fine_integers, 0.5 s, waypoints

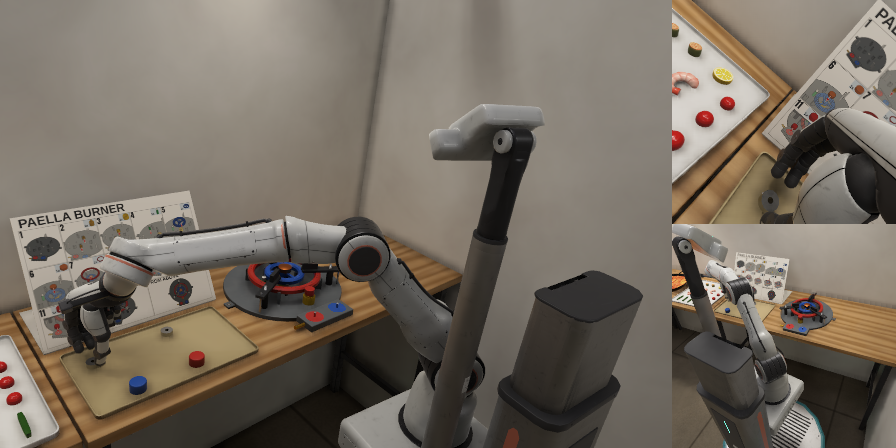R 484 632 48, 0 0 -100, 97 25 0, 41, tips 22 35 177, 34 98 178, 9 98 178, -14 58 93, -31 56 85. Base. Camera -480 796 760, 72 -57 -39, -58 -81 12
48360,63166,4800,19248,24789,19,4145,2153,3519,17689,3409,9803,17783,922,9785,17827,-1396,5755,9323,-3059,5577,8469,0,0,0

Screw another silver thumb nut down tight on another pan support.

48339,63049,2327,19253,24784,29,436,2155,4867,17699,3320,8515,17830,924,8335,17846,-1399,5760,9307,-3010,5581,8436,-14,-12,1
